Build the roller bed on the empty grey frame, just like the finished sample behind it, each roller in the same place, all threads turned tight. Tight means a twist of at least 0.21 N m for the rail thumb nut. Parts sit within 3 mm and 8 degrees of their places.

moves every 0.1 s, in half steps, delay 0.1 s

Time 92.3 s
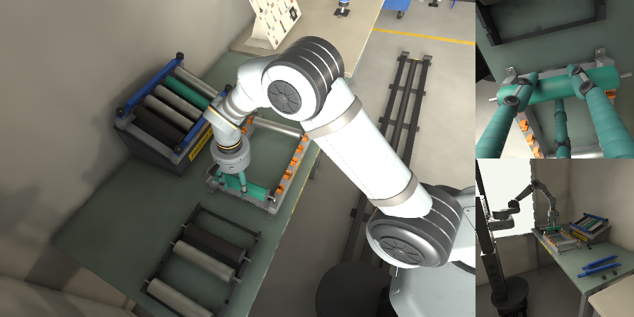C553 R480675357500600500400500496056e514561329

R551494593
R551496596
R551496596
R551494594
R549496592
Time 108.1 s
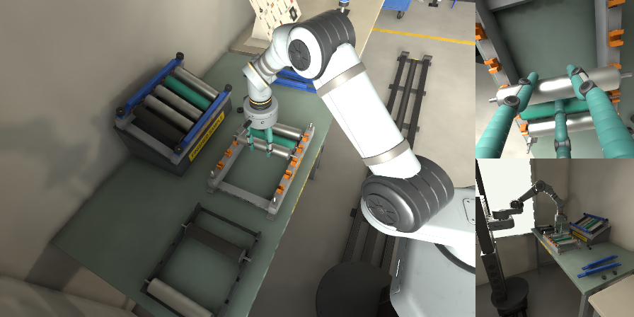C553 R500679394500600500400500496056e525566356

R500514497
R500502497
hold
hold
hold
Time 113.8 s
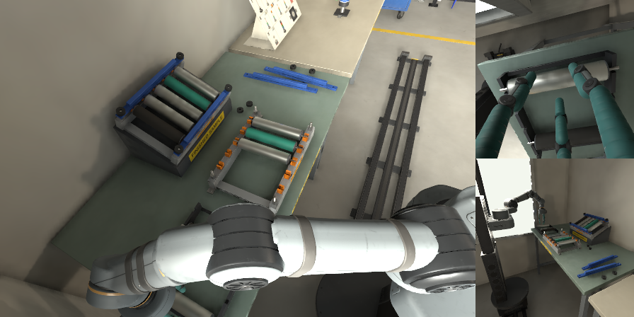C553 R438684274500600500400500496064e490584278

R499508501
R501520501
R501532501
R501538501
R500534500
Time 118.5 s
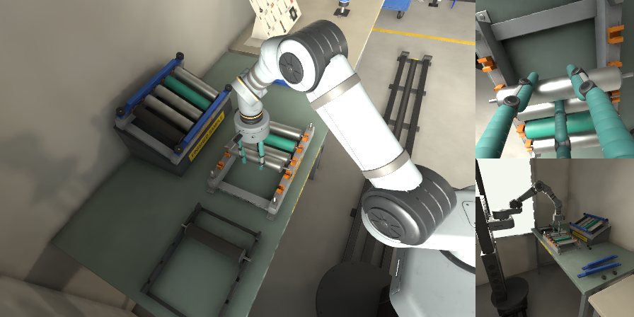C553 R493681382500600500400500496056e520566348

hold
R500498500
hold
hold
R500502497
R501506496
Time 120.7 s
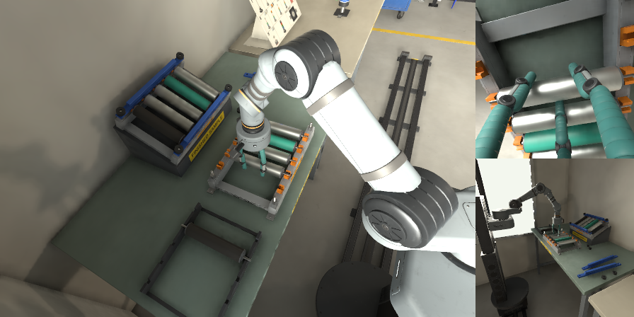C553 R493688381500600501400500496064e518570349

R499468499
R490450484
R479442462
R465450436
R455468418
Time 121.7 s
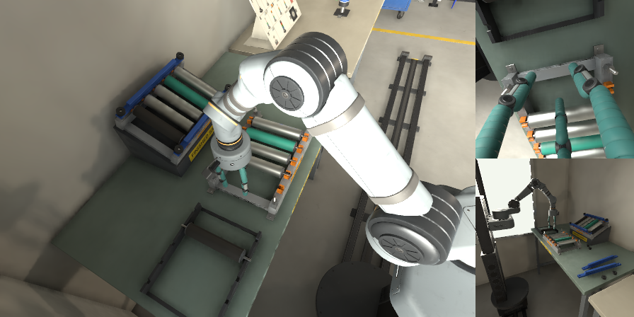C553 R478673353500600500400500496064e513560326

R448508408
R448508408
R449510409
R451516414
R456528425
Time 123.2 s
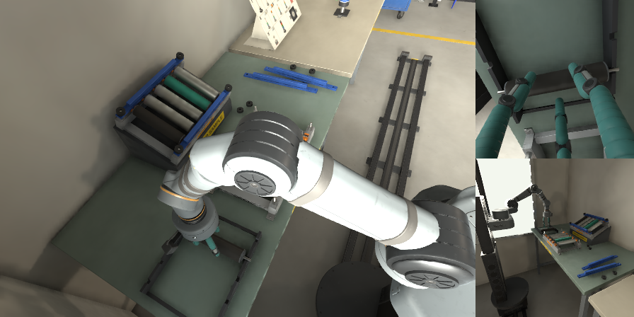C553 R458686315500600500400500496064e498571303

R501530499
R500520500
hold
R500502500
R500500500500500500484
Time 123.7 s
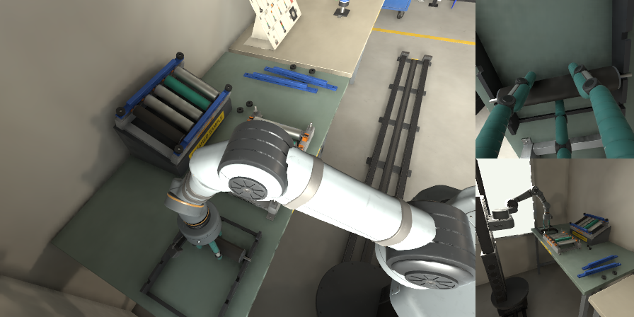C553 R458693315500600500400500497064e496575304

hold
hold
hold
hold
hold
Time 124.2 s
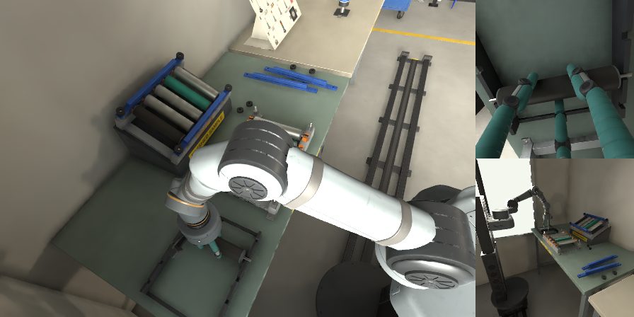C553 R458693315500600500400500496057e496575304

hold
hold
R500480500
R503460506
R517448531
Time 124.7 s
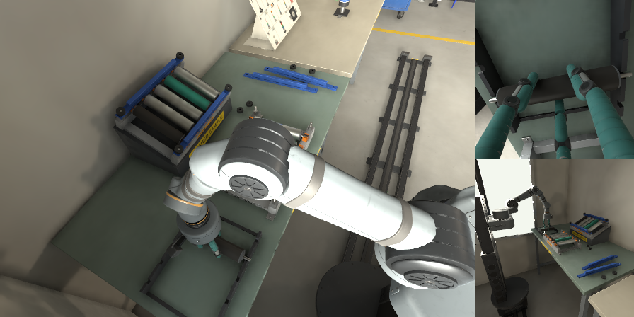C553 R458691315500600500400500496056e496574304

R532446558
R541456578
R545468585
R546474586
R546476586e534484548
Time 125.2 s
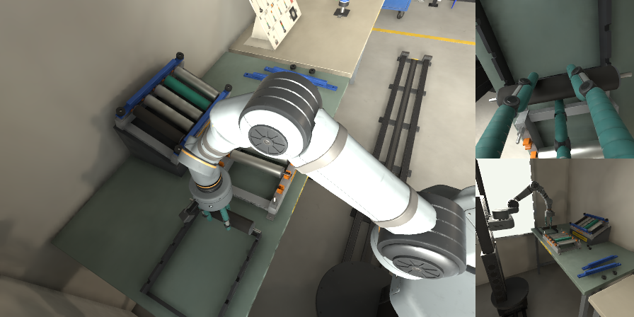C553 R468680333499600499400499496056e504564314

R548476588
R548478588
R546482589
R546490586
R539508574503500500500
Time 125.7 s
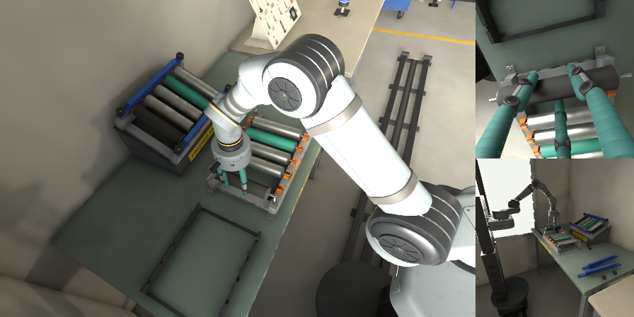C553 R480674358500600499400500496056e513561329

R531526557
R515532530
R504526510
R500514497
R500502497
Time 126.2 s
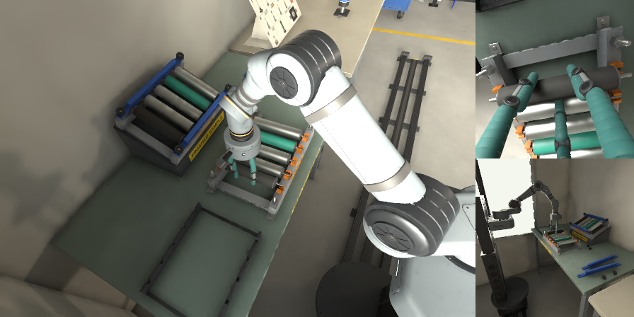C553 R486681368500600500400500496056e515565339

hold
hold
hold
R500502500
R500506500
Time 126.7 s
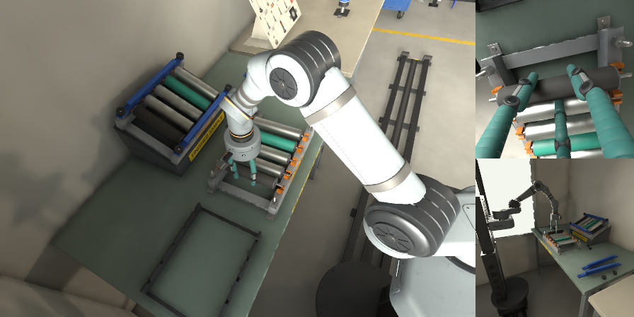C553 R486682368500600500400500496056e515565339

R501508501
R501508501500500500500
R500506500
R500506500
R500508500
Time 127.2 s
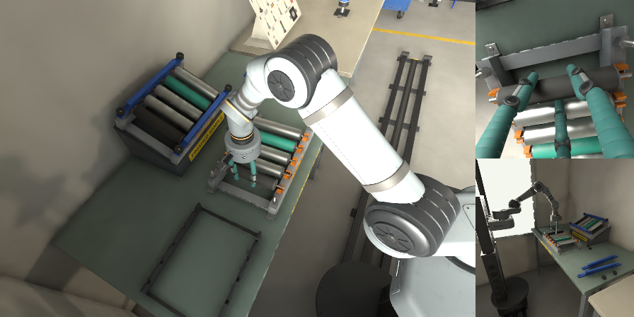C553 R486684368500600500400500496056e514567340

R500508500
R500508500
R500506500
R501502499
R501500499
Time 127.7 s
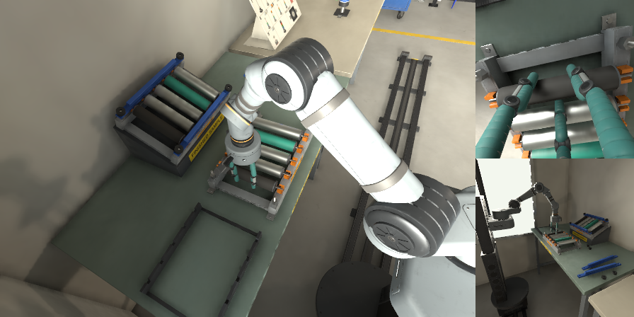C553 R486687368500600500400500497056e514569340

R500498500500500500500
R500498500
hold
R500500500500500500510
R500500500500500500508
hold
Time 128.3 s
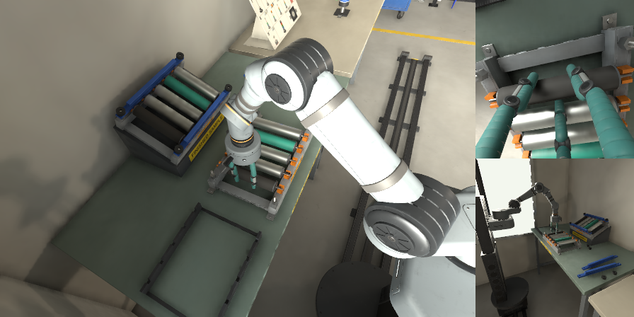C553 R486687368500600500400500496057e513569341

R501502499
R501498499
R499476501
R493454507500500500472
R477442531
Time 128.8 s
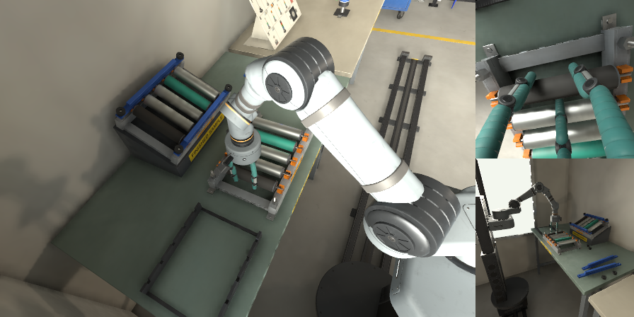C553 R486685368500600500400500496064e514568340

R464446549500498500500
R466468548
R477492534
R489500514
R497500503500500500500
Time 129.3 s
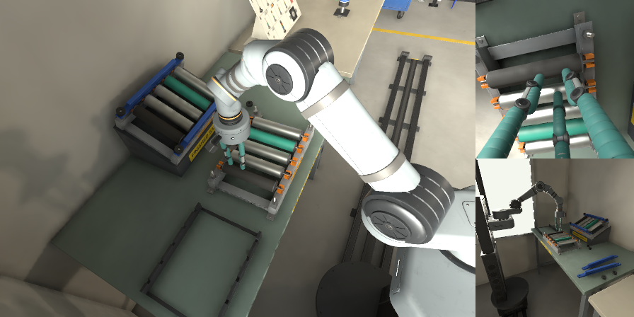C553 R479674378500600500400500495036e514567344

R500500500
hold
hold
B500496500
B500489500
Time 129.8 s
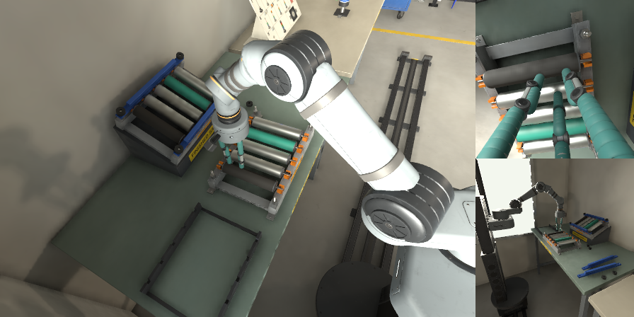C553 R478674378500600500400500495036e513568345

B500481500
B500473500
B500465500
B500459500
B500453500
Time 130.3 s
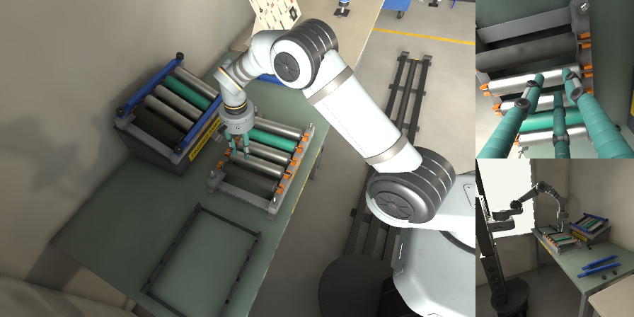C553 R484674388500600500400500495036e519568355

B499448500
B499443500
B500438500
B500435500
B500432500
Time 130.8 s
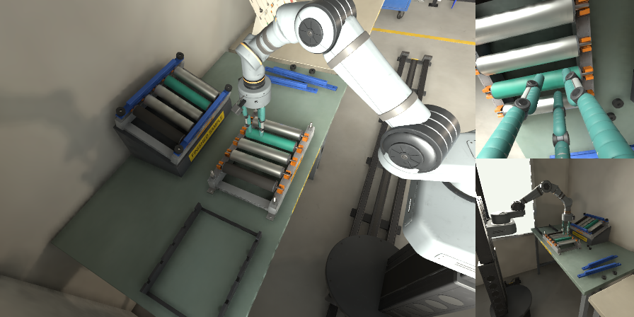C553 R498674415500600500400500495036e533568381

B500431500
B500430500
R500500500 B500431500
B500431500
B500432500
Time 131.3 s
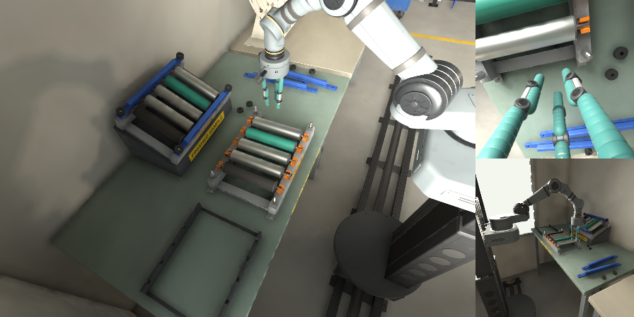C553 R516674449500600500400500495036e551568415

B500435500
B500440500
B499443500
B499448500
B501455500
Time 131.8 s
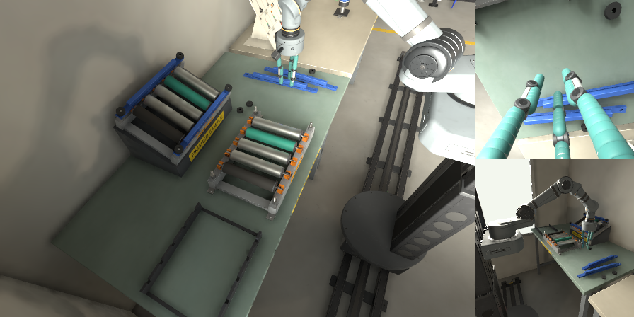C553 R532675479500600500400500495036e567568446

B501461500
B499467500
B499474501
B500483500
B500490500
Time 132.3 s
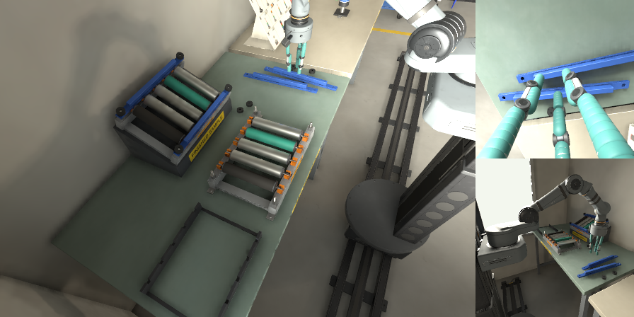C553 R542674498500600500400500495036e576568464

hold
hold
hold
hold
hold
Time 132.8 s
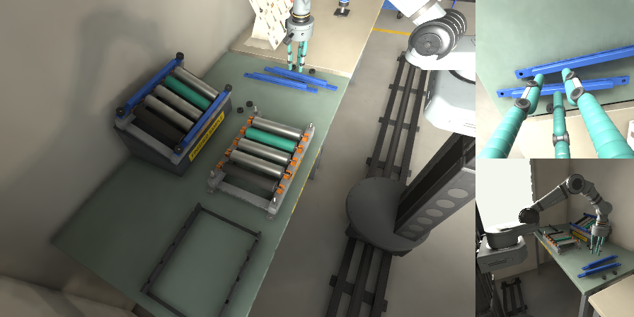C553 R542674499500600500400500495036e578568466

hold
hold
R484508507
R467518515
R449530528
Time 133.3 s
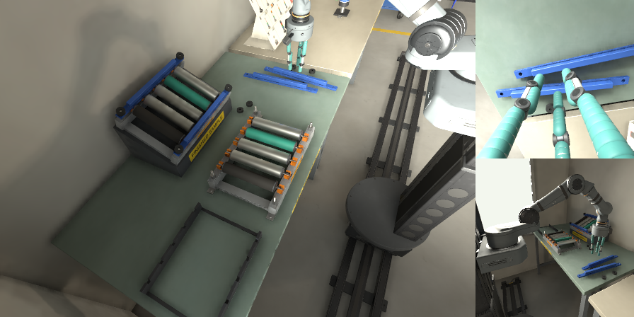C553 R541675500500600500400500495036e577569467

R435540534
R438546531
R452548525
R473540515
R489528506
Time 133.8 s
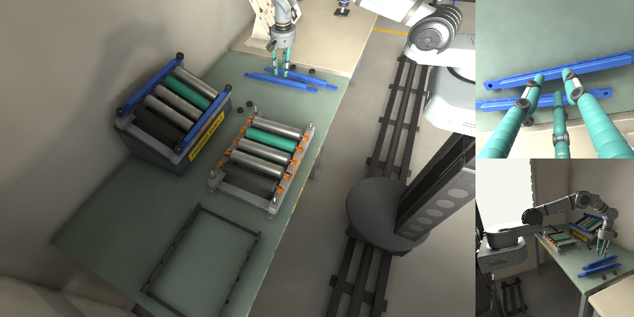C553 R527686507501600499400501495036e568588474

R496514501
hold
hold
hold
R496514499
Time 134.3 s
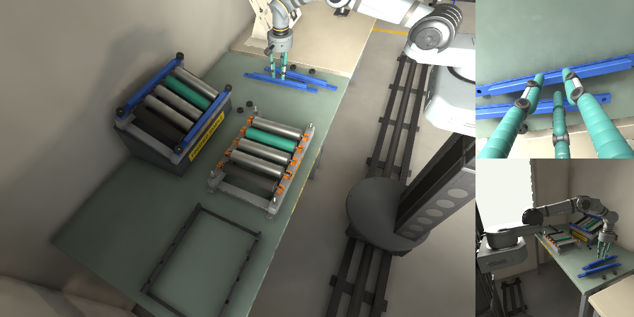C553 R525689508500600500400500495036e568592475

R494528497501500501496
R496532499
R499528499
R500516500
hold
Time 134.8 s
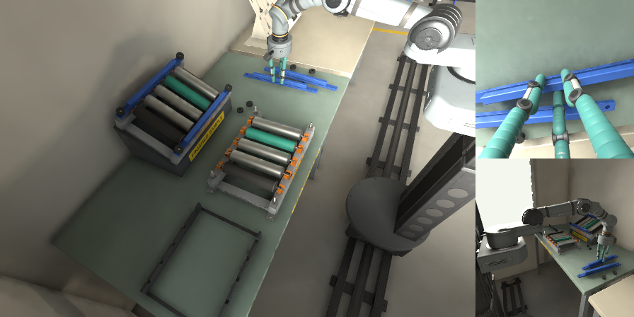C553 R525696508500600500400500495032e567596475

hold
R500500500500500500484
hold
hold
hold
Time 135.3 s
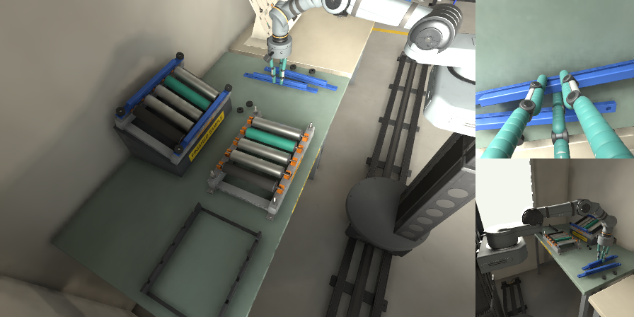C553 R525696508500600500400500495026e567597475

hold
hold
hold
hold
R499482499500496500500
R497466497500488500500
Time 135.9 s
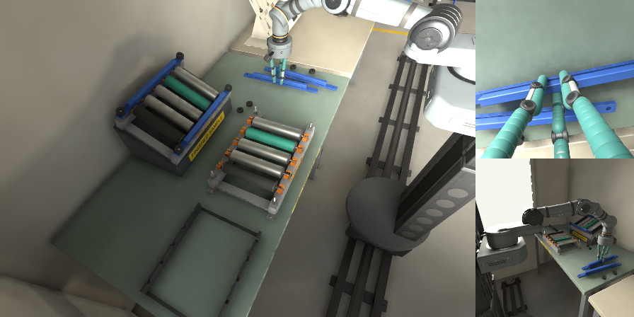C553 R525696508500600500400500495025e567597475

R497456492500478500500
R494452486500468500500
R492452480499464499500
R490454476500464497500
R490456476501466499500
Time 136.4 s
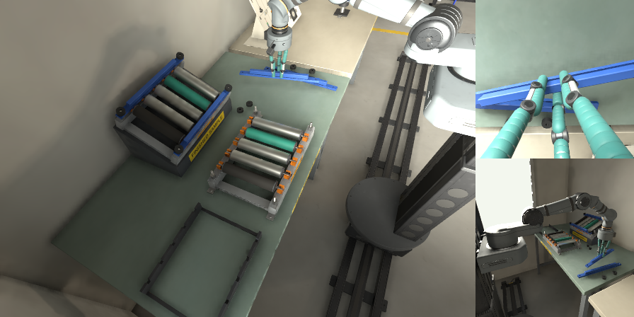C553 R523685505499600500404499472025e567588473

R489456474500466500500
R489458474499464499500
R489458474499464499500
R487458473499464499500
R487458473499466499500
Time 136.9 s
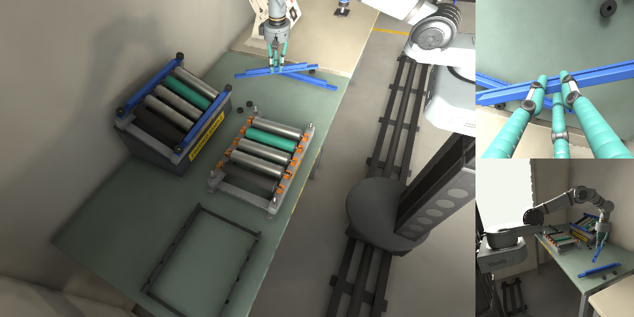C553 R520673498500600501419500442025e567579468

R487460473500466500500
R487458473500464500500
R489458472499464499500
R490460473499466499500
R489462474500468500500
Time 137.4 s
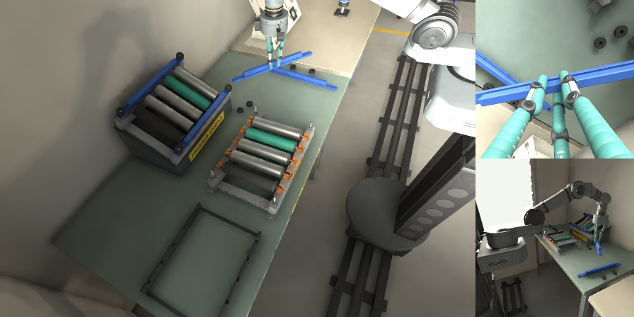C553 R517662490500600500443500418025e567574463

R489468477500470500500
R492484480500478500500
R494496489500488500500
hold
hold
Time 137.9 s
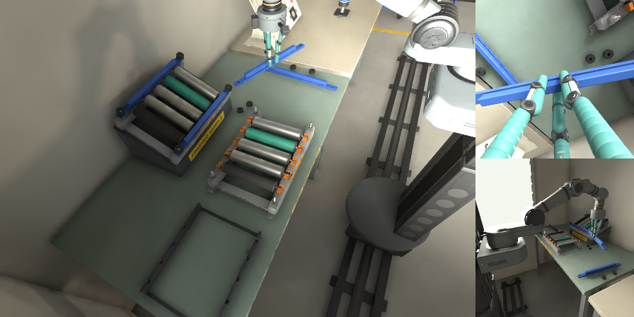C553 R514655485500600501464501407025e567571460

R500500500
hold
B500501500
B500506500
B500517500
B501529500
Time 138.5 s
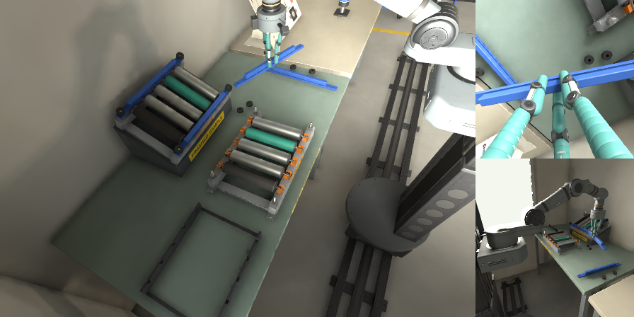C553 R514656484500600500464500407025e566571459

B501540500
B500550501
B500557501
B500562501
B500564500
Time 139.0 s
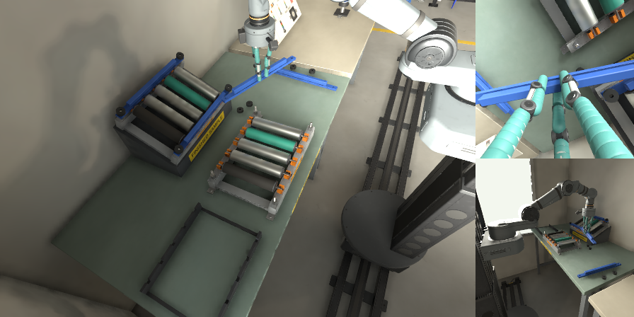C553 R501655460500600501464500407025e555571439

B500564500
B501562501
B501557501
B500550500
B500541500
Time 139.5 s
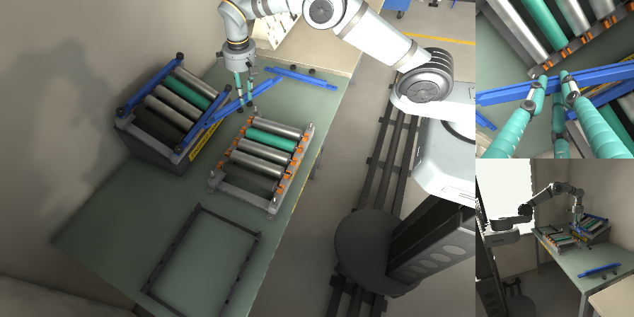C553 R485656430500600501465501406025e539571408

B500532500
B500520500
B500508500
hold
hold
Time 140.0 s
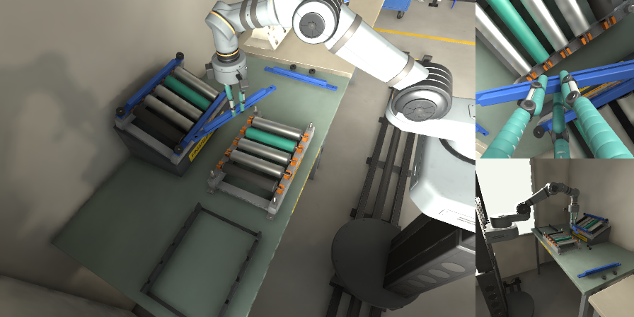C553 R479656419500600501465501406025e532571394

hold
R499500496500498500500
hold
hold
hold
